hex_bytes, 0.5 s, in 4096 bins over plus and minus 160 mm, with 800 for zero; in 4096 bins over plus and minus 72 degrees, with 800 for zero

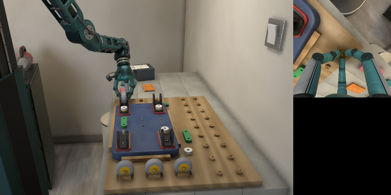R -108 481 1123, 0 100 0, -27 0 96, 17, tips 0 -14 152, 16 9 152, -15 9 152. Base. Camera 1323, -1 40 92, 100 1 0

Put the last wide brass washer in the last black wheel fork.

7FC80477F800800800FCB8007EE80B81580780E7F680E80F800800800
